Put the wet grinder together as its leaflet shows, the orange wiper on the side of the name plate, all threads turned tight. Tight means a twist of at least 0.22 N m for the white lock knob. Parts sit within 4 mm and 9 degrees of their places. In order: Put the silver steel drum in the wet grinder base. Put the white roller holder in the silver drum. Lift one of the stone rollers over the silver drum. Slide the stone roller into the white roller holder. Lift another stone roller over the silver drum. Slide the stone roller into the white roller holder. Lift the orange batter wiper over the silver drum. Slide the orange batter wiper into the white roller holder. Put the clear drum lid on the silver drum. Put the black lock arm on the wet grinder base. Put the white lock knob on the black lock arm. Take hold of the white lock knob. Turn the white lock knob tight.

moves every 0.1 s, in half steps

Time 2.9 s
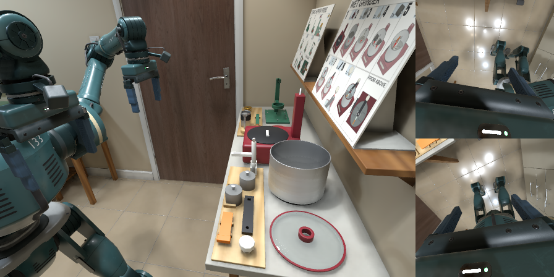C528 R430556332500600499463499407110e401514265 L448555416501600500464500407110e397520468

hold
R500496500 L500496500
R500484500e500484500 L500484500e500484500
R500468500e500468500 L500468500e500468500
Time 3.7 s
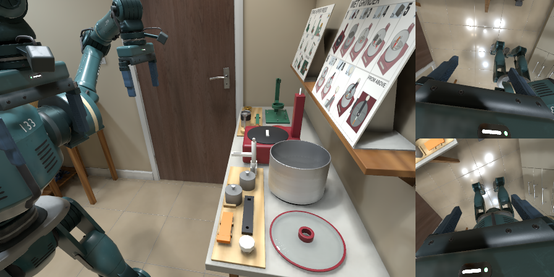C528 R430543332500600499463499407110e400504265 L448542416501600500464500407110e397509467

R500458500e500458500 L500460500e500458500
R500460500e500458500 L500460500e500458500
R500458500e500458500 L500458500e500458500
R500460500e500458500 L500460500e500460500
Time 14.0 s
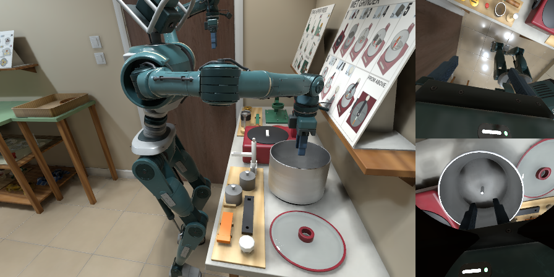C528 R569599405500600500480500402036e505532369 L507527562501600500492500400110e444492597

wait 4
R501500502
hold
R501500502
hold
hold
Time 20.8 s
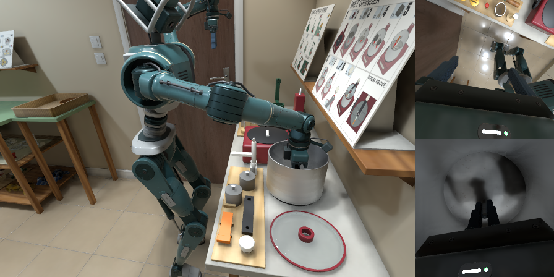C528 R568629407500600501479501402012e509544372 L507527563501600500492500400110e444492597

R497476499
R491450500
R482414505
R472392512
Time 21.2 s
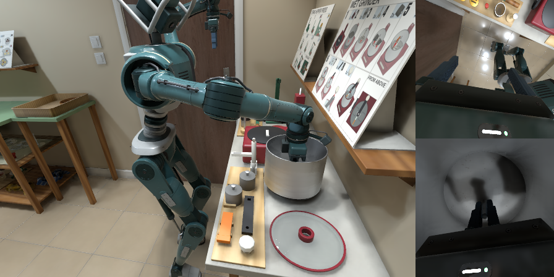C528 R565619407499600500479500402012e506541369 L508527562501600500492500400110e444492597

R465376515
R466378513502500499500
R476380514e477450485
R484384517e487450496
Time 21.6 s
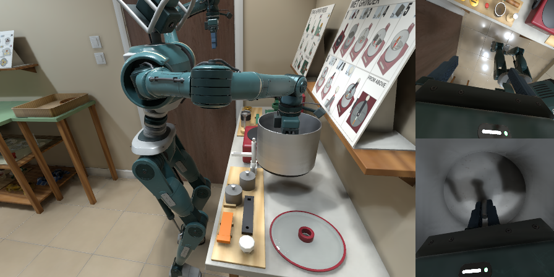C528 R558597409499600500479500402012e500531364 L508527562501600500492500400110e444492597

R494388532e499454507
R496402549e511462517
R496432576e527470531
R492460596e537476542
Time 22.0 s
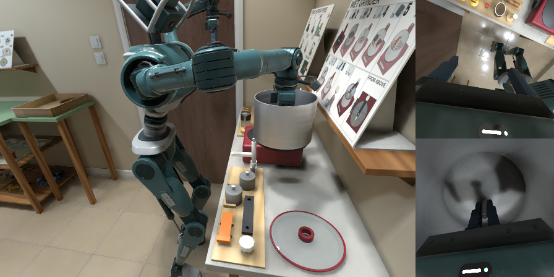C528 R557582418500600500479500402012e502523367 L508527562501600500492500400110e444492597

R490478608e545480554
R491484607e545482558
R491488607e545488562
R493494606e546494569
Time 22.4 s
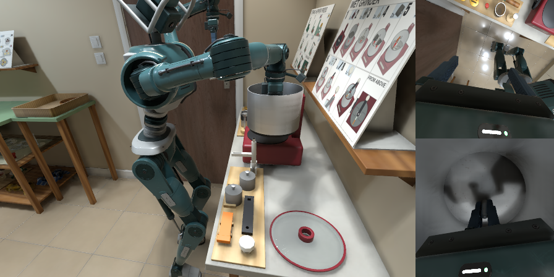C528 R555581441500600500479500402012e512520380 L508527562501600500492500400110e444492597

R498510602e542498571
R501526596e540508571
R504540583e537522569
R506544573e530522563
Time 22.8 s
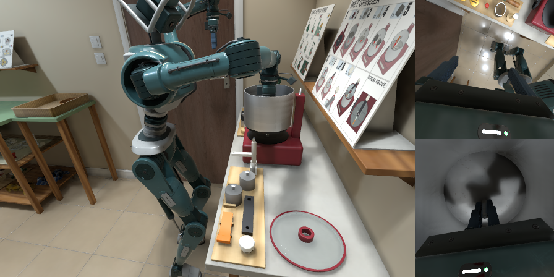C528 R555590463499600500479500402012e521523395 L508528562501600500492500400110e444492597

R506536553e521518550
R505520536e514512536
R502506517e506506517
Re503502505
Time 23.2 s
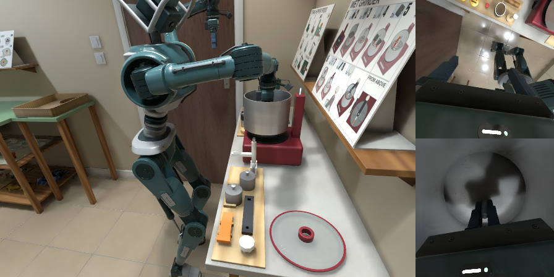C528 R556596470499600500479500402012e525527404 L508527563501600500492500400110e444492597

Re499496498
hold
hold
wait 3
R497488499
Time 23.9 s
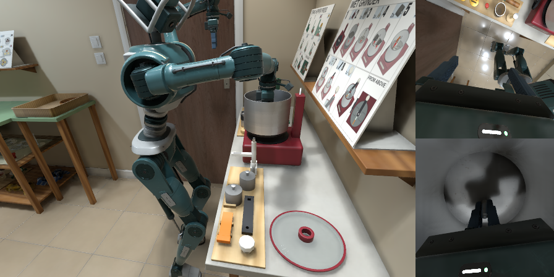C528 R556596470500600500479500402012e525527403 L508527562501600500492500400110e444492597

hold
hold
hold
R508498498
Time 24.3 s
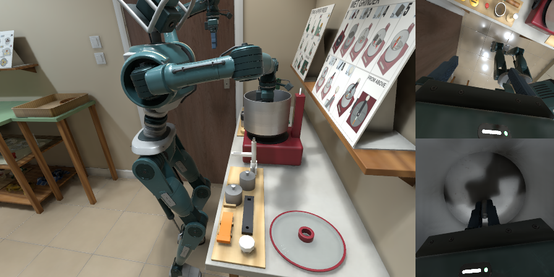C528 R556596470500600500479500402012e525527403 L508527562501600500492500400110e444492597

R514508497
R512514496499500498500
R504510500
R498504501
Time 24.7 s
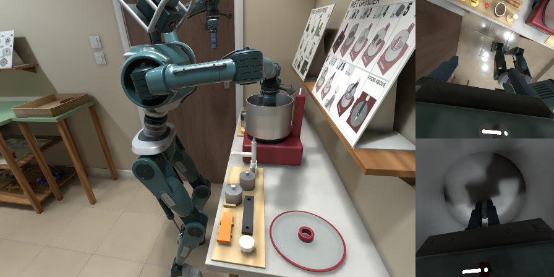C528 R559601469500600500479500402012e525530404 L508527562501600500492500400110e444492597

R498500501502502499500
R498500501502514499500
R498500501500526500500e500500500
R496500502501530502500e499494503
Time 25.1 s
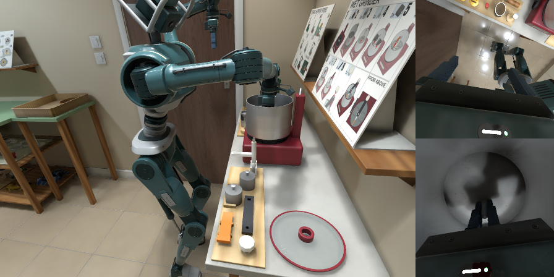C528 R559601469501600500467500406012e525530404 L507527562501600500492500400110e444492598

R498500501503532501500
R498500501503532501500
R496500502503532501500
R496500502501532502500
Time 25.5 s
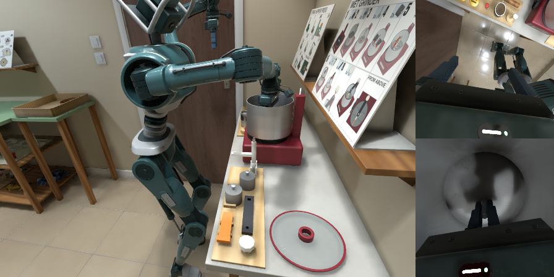C528 R559601469501600499445500417012e525529405 L507527562501600500492500400110e444492597

R495500503501532502500
R495500503503532501500
R496496502503532501500
R500486500502532499500
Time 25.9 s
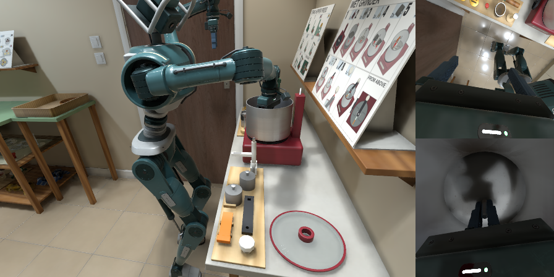C528 R559602469500600500427500432012e525529405 L508527562501600500492500400110e444492597

R500486500500532500500
R500486500500522500500
hold
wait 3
R498486501
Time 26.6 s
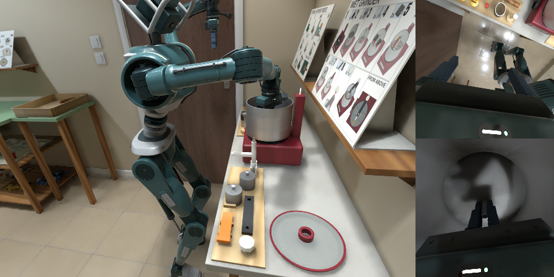C528 R559602469500600500419500441012e525529405 L508527562501600500492500400110e444492597

R498486501499500498500
hold
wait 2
R500490500
R500494500
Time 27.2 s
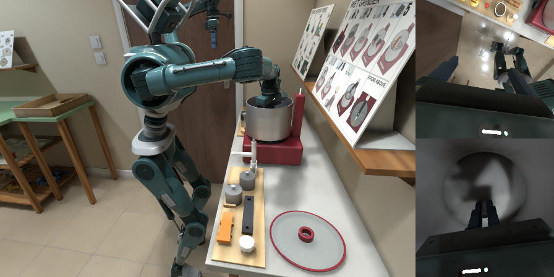C528 R559602470500600500419500441012e525529405 L508527562501600500492500400110e444492597

R498496501
R498506501500500500524
R498506501
hold
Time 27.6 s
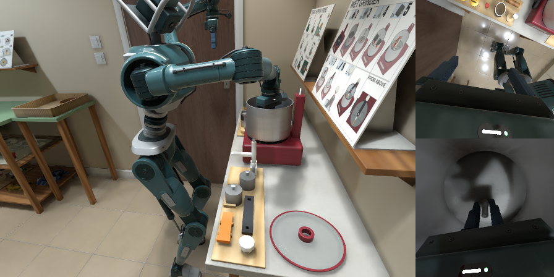C528 R559603470500600500419500441026e525529405 L507527562501600500492500400110e444492597

hold
hold
hold
hold
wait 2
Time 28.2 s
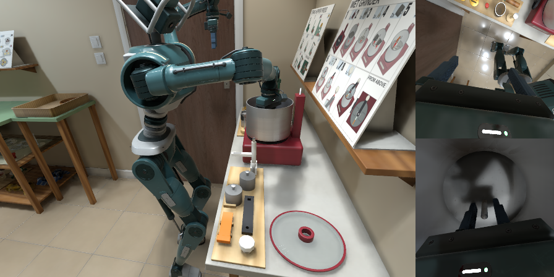C528 R558603470500600500419500441036e525530405 L507527562501600500492500400110e444492597

hold
R500502500
hold
R502502499
hold
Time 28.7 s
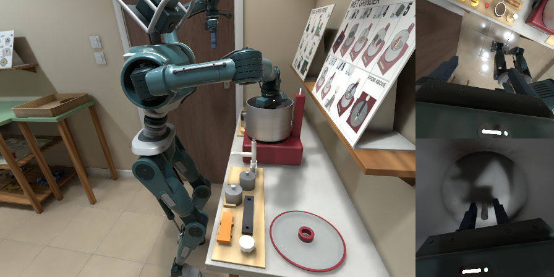C528 R559604470500600500419500441036e525530405 L507527562501600500492500400110e444492597

R500500500
R500496500
R500474500
R500446500e495464498
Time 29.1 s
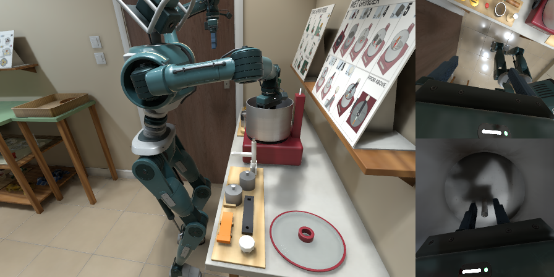C528 R559600469500600500419500441036e525529405 L507527562501600500492500400110e444492597

R500416500
R496396497
R489394483500494500500
R477408462500486500500
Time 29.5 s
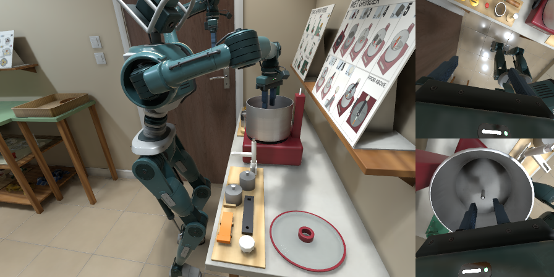C528 R557579467501600500421501439036e522518402 L507528563501600500492500400110e444492597

R459442431500474500500
R442472406500464500500
R435488394499460503500
R435498394499458503503e435506398
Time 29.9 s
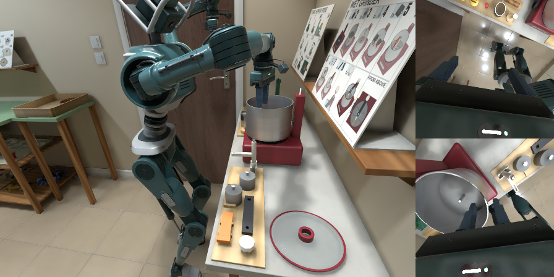C528 R545573447501600500439501420036e513515383 L507527562501600500492500400110e444492597

R442524404498456501500e436518409
R453554416498454501503e444534425
R470580441499458503500
R486590464499466503500
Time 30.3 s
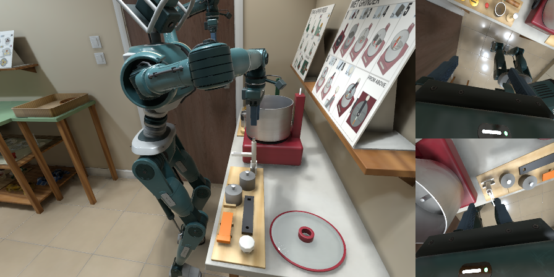C528 R537585432500600500467500406042e501522367 L507527562501600500492500400110e444492597

R495576480498474501500
R498552487500482500500
R499526494
R498508496500498500500
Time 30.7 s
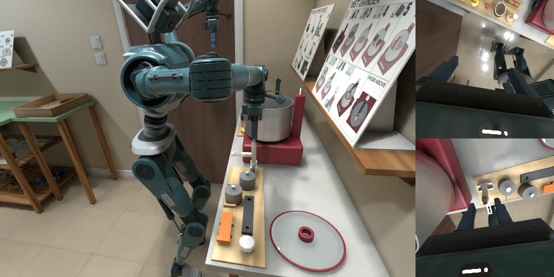C528 R536595430500600500478500402042e500528365 L507527562501600500492500400110e444492597

hold
R500500500
R500504500
R502524499
R502548499500498500500
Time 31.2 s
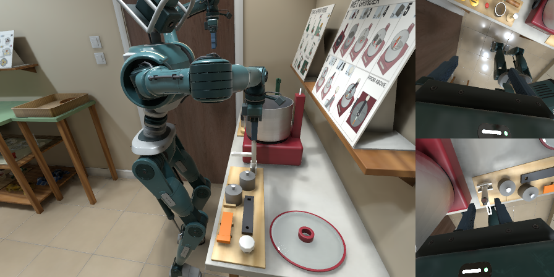C528 R536597429500600500478500402042e500529365 L507527563501600500492500400110e444492597

R502562499
R500566500e510522506
R498556501
R498538501
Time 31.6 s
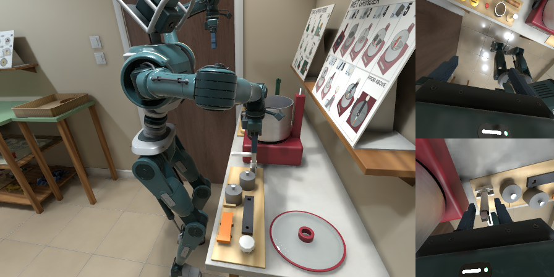C528 R536610429500600500479500402042e503534366 L507527562501600500492500400110e444492597

R500518500
hold
hold
R500500500500500500460
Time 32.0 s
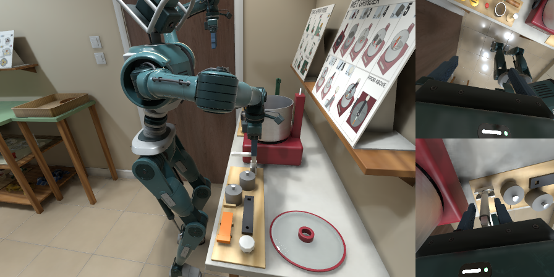C528 R536612430500600500479500402041e503535366 L507527563501600500492500400110e444492597

R500500500500500500460
R500500500500500500462
hold
hold
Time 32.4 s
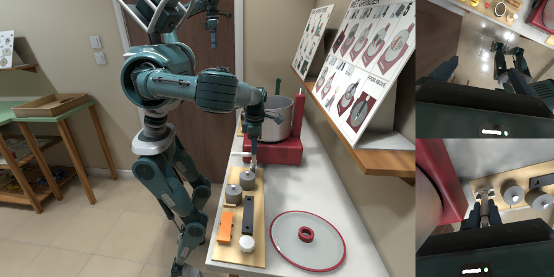C528 R536612430500600500479500402017e503535366 L507527562501600500492500400110e444492597

hold
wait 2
R500474500
R500444500
R501412502
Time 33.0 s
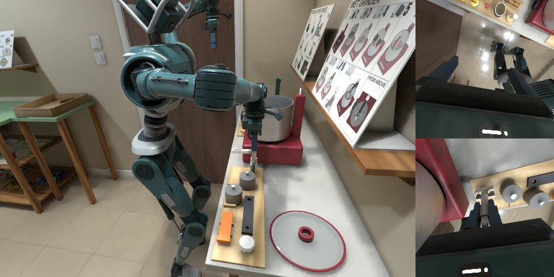C528 R536607429500600500479500402017e502533366 L507527562501600500492500400110e444492597

R504392503
R507378510e494444505
R511374517e500440513
R513372522e504440521
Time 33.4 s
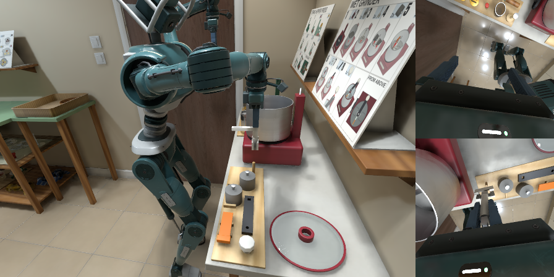C528 R537582431500600500479500402017e500522366 L507527562501600500492500400110e444492597

R512374523
R514376524
R517382529
R531406554
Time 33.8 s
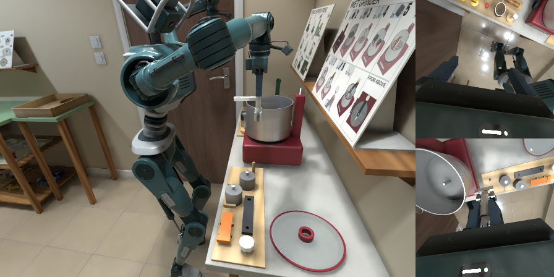C528 R540556436500600500479500402017e502511373 L507527562501600500492500400110e444492597

R544438579e544456583
R557472599
R562496605
R558518603
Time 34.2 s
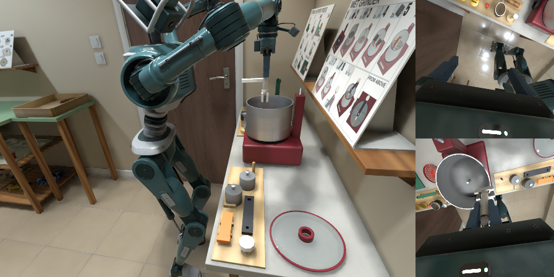C528 R551547456499600500479499402017e513504393 L507527563501600500492500400110e444492597

R551534588
R533558557
R517574525501500497500
R504572504e510524497
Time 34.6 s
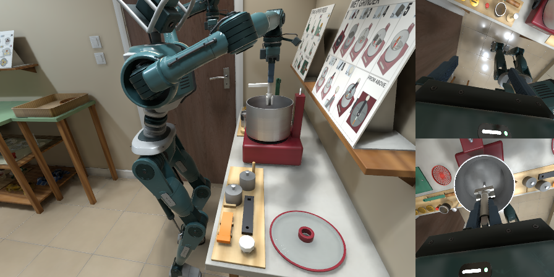C528 R559558469500600500479500402017e520510406 L507527563501600500492500400110e444492597

R501554497
R500528500
hold
R500500500
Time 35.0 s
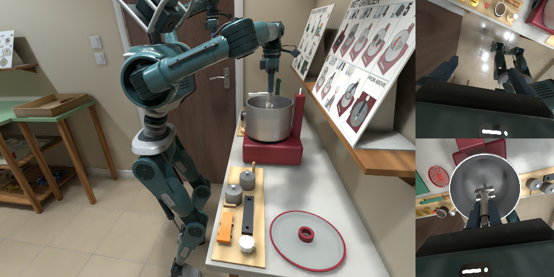C528 R559565469500600500479500402017e521512405 L507527562501600500492500400110e444492597

hold
hold
R500504500
R500508500499500503500
R500512500
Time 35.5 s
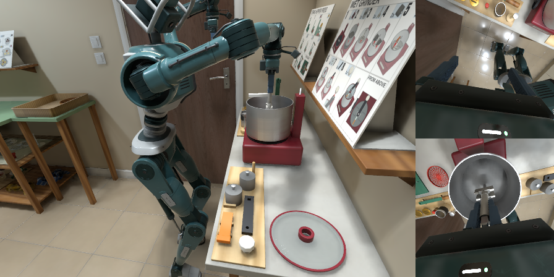C528 R559566469499600500479500402017e521512405 L507527562501600500492500400110e444492597

R500512500499500503500
R500512500
R500512500
R500512500
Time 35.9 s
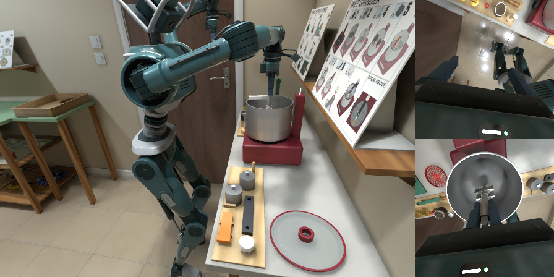C528 R559569469498600500479499402017e522514405 L507527562501600500492500400110e444492597

R499510498
R499506498
hold
hold
hold
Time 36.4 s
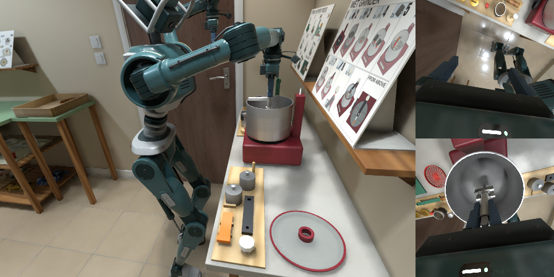C528 R559570469498600500479500402017e522514405 L507527563501600500492500400110e444492597

R500520500
R500538500498498501500
R502542499
R500534500
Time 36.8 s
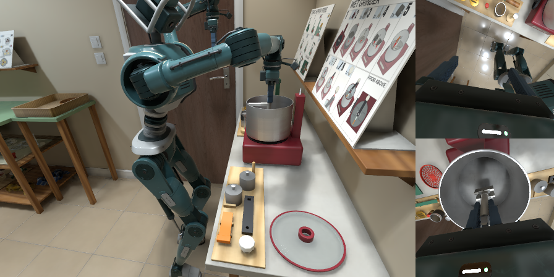C528 R559577469498600500480499402017e523517405 L507527563501600500492500400110e444492597

R500526500
R500520500
R500510500
hold
hold
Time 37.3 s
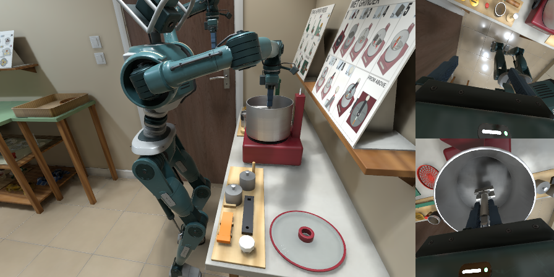C528 R559580469498600499480499402017e523519405 L507527563501600500492500400110e444492597

R500502500500500500525
hold
hold
hold
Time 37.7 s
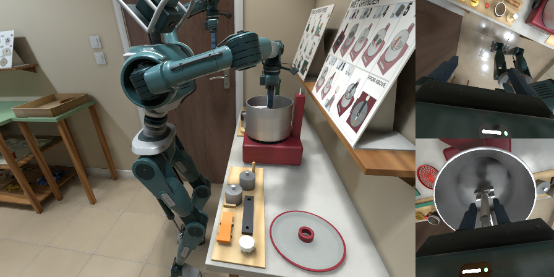C528 R559581469498600499480499402041e523520405 L507527562501600500492500400110e444492597

R500500500
hold
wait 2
R500476500
R499448498
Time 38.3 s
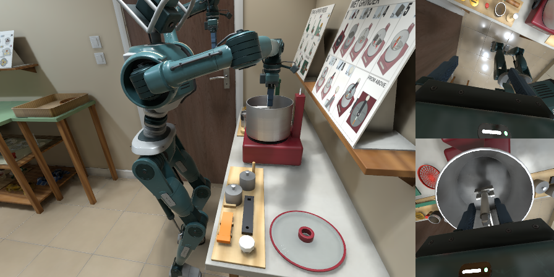C528 R559577469498600499480499402042e523519405 L507527562501600500492500400110e444492597

R494426492500502500500
R482422478
R457446450500506500500e469464442
R435476423500512500500
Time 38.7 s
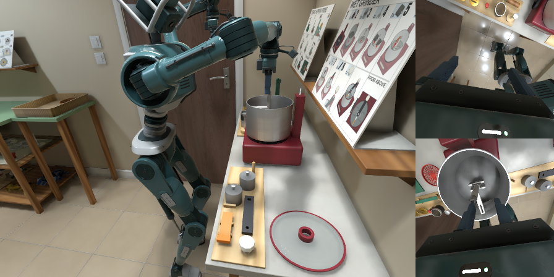C528 R553564462499600499476499403042e519512399 L507527563501600500492500400110e444492597

R423494409500514500500
R421502405501514502500
R423516405501514502500
R430534405500516500514e428520406
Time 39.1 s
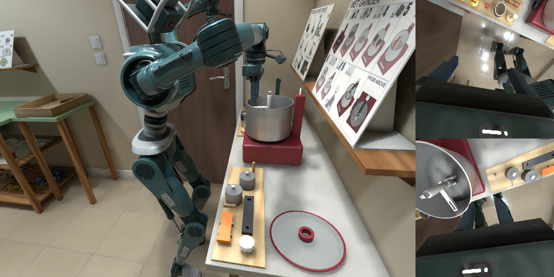C528 R538565444499600500468500405042e506512376 L507527563501600500492500400110e444492598

R448562414500516500500e435532421
R464588424500516500521e448546437
R478604435499514503500
R486610442498514501513
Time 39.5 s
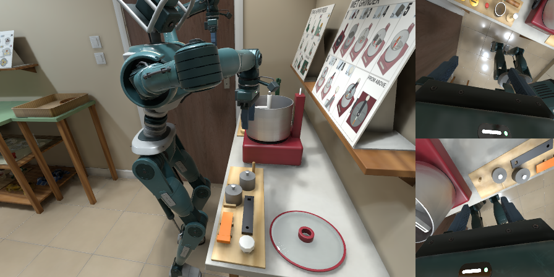C528 R530585426499600501456500410072e495521362 L507527562501600500492500400110e444492598

R490612445500514500500
R490610445500514500500
R491602446499512498500e472540480
R493590454499510498500
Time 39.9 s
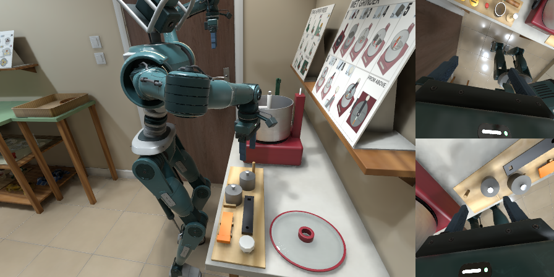C528 R528608415500600501447500415078e488532356 L507527562501600500492500400110e444492598

R495568467499508498500
R495546476500506500500
R498524487
hold
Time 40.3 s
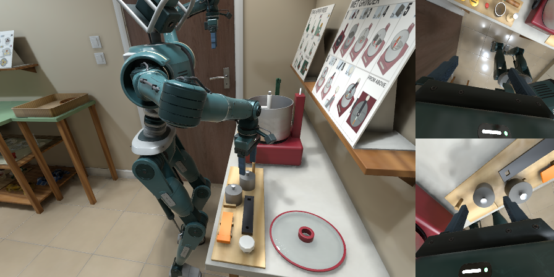C528 R527617411500600501444501417078e485536354 L507527562501600500492500400110e444492597

hold
hold
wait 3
R501498502
hold
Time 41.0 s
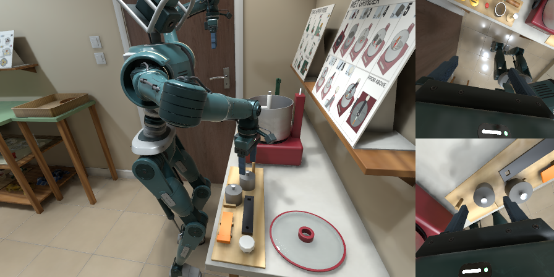C528 R527616411500600501444500417078e485536354 L507527562501600500492500400110e444492597

hold
hold
R500522500
R498546501
R498558501
